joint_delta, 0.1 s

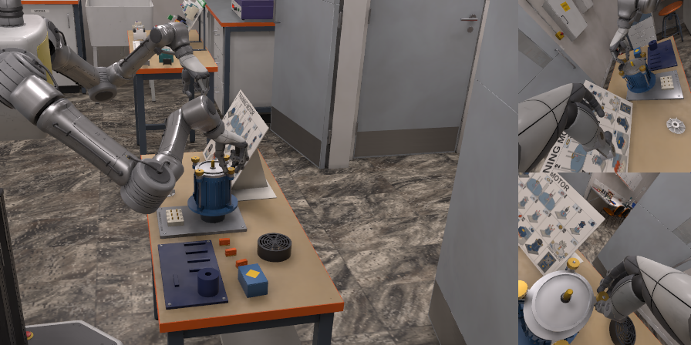R joints 46 34 -58 112 27 -79 57, 627 -45 204, 0 1 -100, 95 32 0, 13, tips 16 36 134, 26 65 135, 5 66 134, -11 45 62. L joints 23 45 0 122 71 -95 -10, 563 319 308, 0 1 -100, -63 78 1, 18, tips 16 -27 122, 17 -75 123, 7 -47 80, -11 -43 71. Torso joints 854. Base. Camera 335 -1644 963, 21 88 -43, 98 -22 4

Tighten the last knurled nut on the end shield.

R498459497488435398618487t502518493i498491497m501492497r500500499 L499499499500499501499500t500500500i500500500m500500500r500500500 T501 B500500500
